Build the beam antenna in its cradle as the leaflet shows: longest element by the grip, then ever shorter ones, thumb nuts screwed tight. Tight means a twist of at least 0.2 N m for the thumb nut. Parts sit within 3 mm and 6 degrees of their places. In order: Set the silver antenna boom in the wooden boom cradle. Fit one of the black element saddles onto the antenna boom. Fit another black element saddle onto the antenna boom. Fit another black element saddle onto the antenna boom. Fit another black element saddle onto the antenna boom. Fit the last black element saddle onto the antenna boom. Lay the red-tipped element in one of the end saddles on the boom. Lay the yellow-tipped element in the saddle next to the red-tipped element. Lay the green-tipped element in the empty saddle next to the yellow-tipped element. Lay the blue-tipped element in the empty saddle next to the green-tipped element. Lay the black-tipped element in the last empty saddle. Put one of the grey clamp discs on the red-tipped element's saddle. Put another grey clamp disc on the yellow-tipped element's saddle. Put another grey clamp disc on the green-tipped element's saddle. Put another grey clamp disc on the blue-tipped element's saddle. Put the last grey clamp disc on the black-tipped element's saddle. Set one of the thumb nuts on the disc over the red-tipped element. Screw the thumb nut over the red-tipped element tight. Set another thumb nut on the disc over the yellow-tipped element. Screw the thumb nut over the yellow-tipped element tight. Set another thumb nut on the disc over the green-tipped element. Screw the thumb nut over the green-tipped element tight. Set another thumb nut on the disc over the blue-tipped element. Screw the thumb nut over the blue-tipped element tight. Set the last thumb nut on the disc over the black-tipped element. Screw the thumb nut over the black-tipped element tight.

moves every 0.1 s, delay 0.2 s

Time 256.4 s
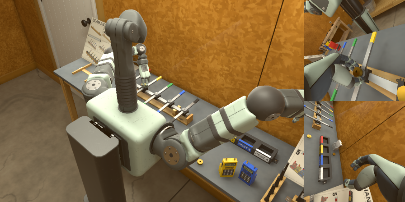C540 R631679438500600500505500600035t512515604i520563605m506563605r491534555e571613382 L485734568500600500471500596031t512483604i520439605m504440605r492464547e450666534

L500499498500475500500m501500500
L500499498501458500500m500502500r500500503
L499499497500451500500m500501500
L499498498500449500500
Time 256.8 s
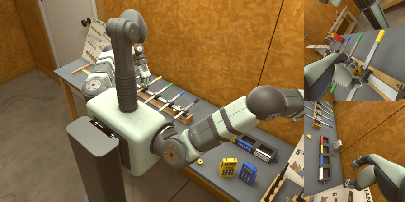C540 R631679439500600500505500600035t512515604i520563605m506563605r491534555e571613382 L485735568499600500432499573037t512485604i520436605m506436605r492466555e447659534

L499498499501448500500
L499499500501447500500
L499499499501447500500
L498499499501447501500
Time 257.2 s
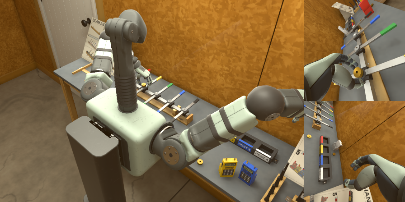C540 R631679438500600500505500600035t512515604i520563605m506563605r491534555e571613382 L485734567499600499400499501037t512485604i520436605m505436605r492466555e449639529

L498500499501447501500
L499500498501448500500
L500499498501450500500
L501499499501451501500
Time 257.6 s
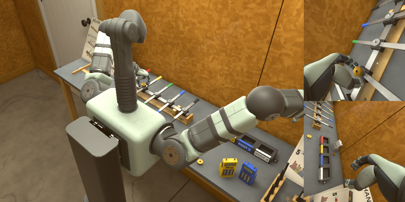C540 R631679438500600500505500600035t512515604i520563605m506563605r491534555e571613382 L485734567499600499430499428037t512485604i520436605m505436605r492466555e453626521

L501499499501452501500
L501500499501452500500
L501500500501451500500
L500500500500448501500
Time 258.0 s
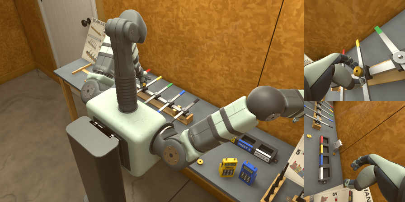C540 R631679438500600500505500600035t512515604i520563605m506563605r491534555e571613383 L485734567500600500497500400037t512485604i520436605m505436605r492466555e469623514

L500500499500446501500
L501501499501446500500
L501502499501446500500
L500501499500447500500
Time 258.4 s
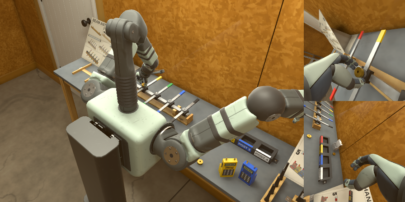C540 R632679438500600500505500600035t512515604i520563605m506563605r491534555e571613382 L485734567499600500563501423037t512485604i520436605m505436605r492466555e482630511

L500501499500447500500
L499501500500447500500
L498500499500447500500t501497500i500504500m500503500
L499500497500447500500t501493500i500505500m500505500
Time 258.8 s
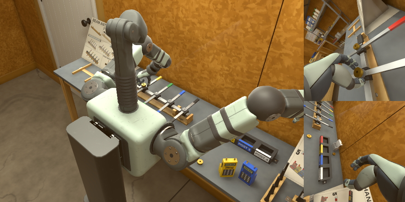C540 R631679438500600500505500600035t512515604i520563605m506563605r491534555e571613382 L485734567499600500600501494037t512485604i520436605m505436605r492466555e488646515

L501500497500460500500t500495500i500505500
L501500497500482500500t500496500i500505500m500505500
Lt500497500i500505500m500505500
Lt500497500i500504500
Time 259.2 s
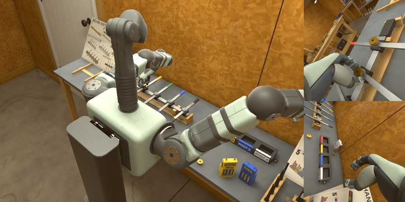C540 R631679439500600500505500600035t512515604i520563605m506563605r491534555e571613382 L486734567499600500587501549026t513480604i520442605m505441605r492466555e489662517

L499499499t500496500i500500499
Lt500495499i499504499m500502499
Lt501485495i499509497m500506497r500500498
Lt502481493i498513496m499509496
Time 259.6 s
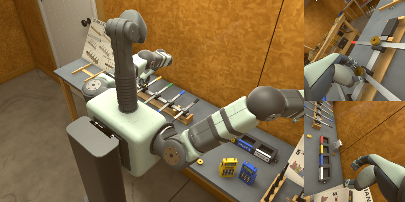C540 R631679438500600500505500600035t512515604i520563605m506563605r491534555e571613382 L486734566499600500587501549021t513478604i520443605m505445605r492466555e489662517

L498499499t502487496i499510498m499507498r500500498
Li498510498r500500498
L498499500m500506498r500500498
Lt502489497i499509498m500505498r500500498
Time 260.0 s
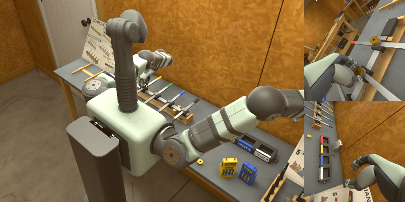C540 R631679438500600500505500600035t512515604i520563605m506563605r491534555e571613382 L486734566499600500587501549018t512476604i520444605m505446605r492466553e489662517

Lt502490498i499508498r500500498
Lr500500498
L498500500500503499500t502493498i499506498m500503499r500500498
L496500501500522499500t502493498m500502499r500500498
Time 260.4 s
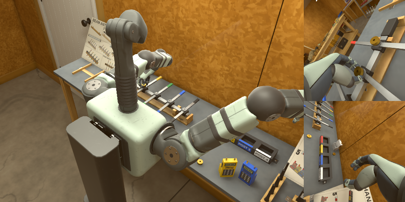C540 R631679438500600500505500600035t512515604i520563605m506563605r491534555e571613382 L486734567499600500588501548019t512477604i520445606m505447605r492466550e489662517

L495500501499542499500r500499498
L496499500499551499500i499505499e490451496
L497499500500553499500t502489497i499506498m500503499
L498500500501553499500t502486496i499507498m500504499r500499499
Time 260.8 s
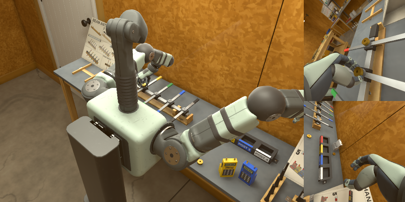C540 R632679438500600500505500600035t512515604i520563605m506563605r491534555e571613382 L485734567500600499600500497020t513478604i520445605m505447604r492465548e487647516

L498500500501553499500t501484496i499509498m500505499
L499500500500553499500
L499500501500553500500i499510497m500505498
L499500500500553499500t500487496i499509497m500505498
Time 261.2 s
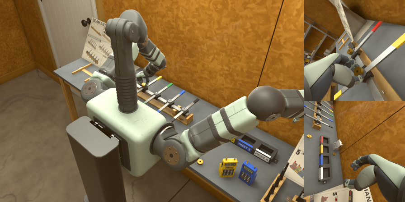C540 R631679438500600500505500600035t512515604i520563605m506563605r491534555e571613382 L485734567500600499566499425018t514476604i520445606m505447605r492464547e480631513

L499500500500553499500t500490498i499508498m501503499
L499501500500550499500t499491498i499507498
L499500500500549499500t499492498i499506498m500502499
L499500499500549499500t499493498
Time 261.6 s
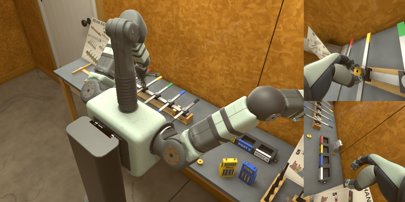C540 R631679438500600500505500600035t512515604i520563605m506563605r491534555e571613382 L485734567500600500493500400019t513477604i520445606m505447605r492464547e467623515

L499501499500548499500
L499501500500550500500t500493498
L500500500500552500500t500490497i499508498m500504499
L500500499500553499500t500488497i499509498
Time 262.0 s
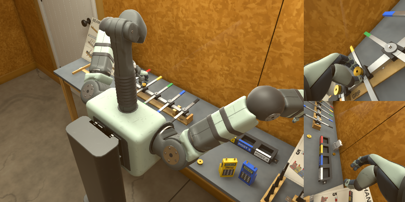C540 R631679438500600500505500600035t512515604i520563605m506563605r491534555e571613382 L485734568500600500427500431019t513477604i520444605m505446605r492464547e450626522

L499500499500553499500t500487497m500505499
L499500499500554500500
L500500499500554500500t501488497
L500500499500553499500t501490497i499507498m500504498
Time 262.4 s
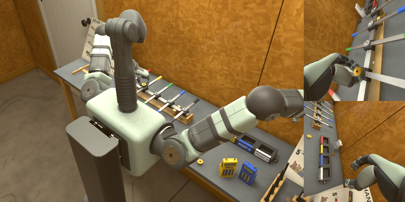C540 R631679438500600500505500600035t512515604i520563605m506563605r491534555e571613382 L485734568500600500401500517018t512477604i520445605m505447605r492464547e446637528

L500501498500553499500t501492498m501503499
L499501498500552500500t500493498i499506498m501502499
L498500499500550501500i499505499m500501500e508550506
L497500499500539500500t500496500i500503500m500501500
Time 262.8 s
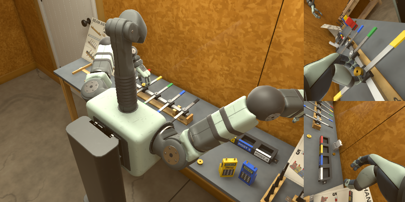C540 R631679438500600500505500600035t512515604i520563605m506563605r491534555e571613382 L486734568501600500437501578019t512477604i520445605m505447605r492464547e447659534

L499500497500524500500t500501500i500501500m500501500
L499500498500511500500
Lt500501500i500500499m500500499
Lt500501500i500499500m500499500
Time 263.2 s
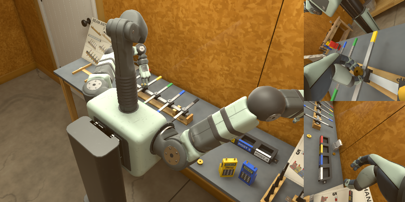C540 R632679438500600500505500600035t512515604i520563605m506563605r491534555e571613382 L485734568501600500473500596021t512478604i520444606m505446605r492464547e450667534

L499500498500500501500t500502500i500499500
Lt500505500i500495500m500495500
Lt500506500i500493499m500491499r500501504
Li500495499m500490499
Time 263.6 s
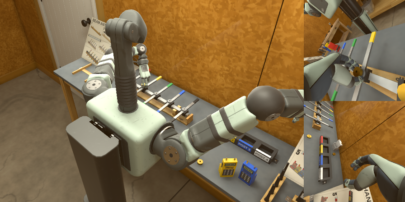C540 R631679438500600500505500600035t512515604i520563605m506563605r491534555e571613382 L485735568500600500474500597028t512481604i520440606m505442605r492464547e451668534

Li500497500m500495500r500500505
L501499498m500499500r500501505
hold
L500499498m500501500r500501503
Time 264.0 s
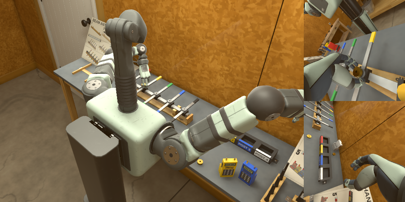C540 R631679438500600500505500600035t512515604i520563605m506563605r491534555e571613382 L485735568500600500474500597037t512485604i520436605m505435605r492465552e451668534

hold
hold
L499498498500482500500
L499499498501463500500
L498499497500457500500
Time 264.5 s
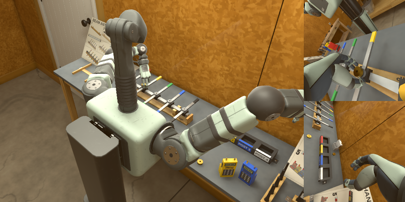C540 R631679438500600500505500600035t512515604i520563605m506563605r491534555e571613382 L486735567500600500470500596037t512485604i520436605m505436605r492466555e449666534

L499498497499458499500
L500498498500458499500
L499498499500453500500
L498498500500448500500
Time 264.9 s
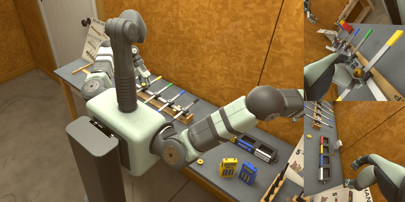C540 R631679438500600500505500600035t512515604i520563605m506563605r491534555e571613382 L486734567501600499419501559037t512485604i520436605m505436605r492466555e449649532

L498499499501447501500
L498500499501446501500
L499500499500447500500
L500499498500447500500
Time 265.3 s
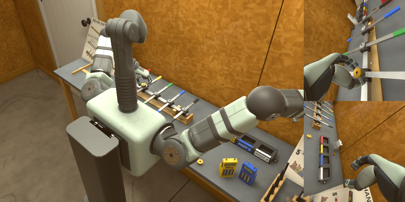C540 R631679438500600500505500600035t512515604i520563605m506563605r491534555e571613382 L485734567500600500404500473037t512485604i520436605m505436605r492466555e451632525

L500499499501448501500
L500499499501451501500
L500499499500452500500
L500500499500451500500
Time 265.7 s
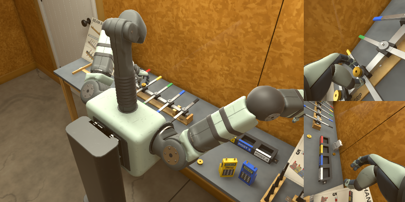C540 R631679438500600500505500600035t512515604i520563605m506563605r491534555e571613383 L485734567500600500452500412037t512485604i520436605m505436605r492466555e461623517

L500500499500450501500
L501500499500448501500
L501501500501447500500
L500501500501446500500
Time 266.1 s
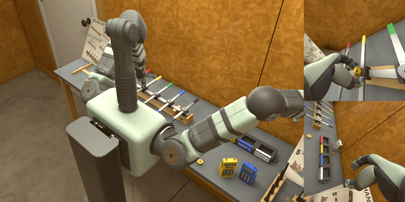C540 R631679438500600500505500600035t512515604i520563605m506563605r491534555e571613382 L485734567500600499516499401037t512485604i520436605m505436605r492466555e478625510

L500501499500445500500
L500501499499446500500
L500501499499446500500
L500501499500446500500
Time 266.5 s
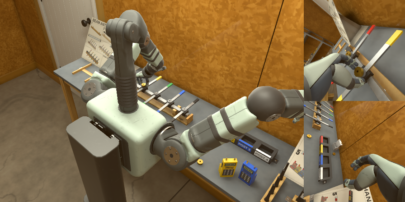C540 R632679438500600500505500600035t512515604i520563605m506563605r491534555e571613382 L485734567500600501584500445037t512485604i520436605m505436605r492466555e486636512

L499500499500446500500t501497500i500504500m500503500
L499500499500447500500t501493500i500507500m500506500e505552510
L500500498499459500500t500490500i500510500m500509500
L500500498499481500500t500493500i500505500
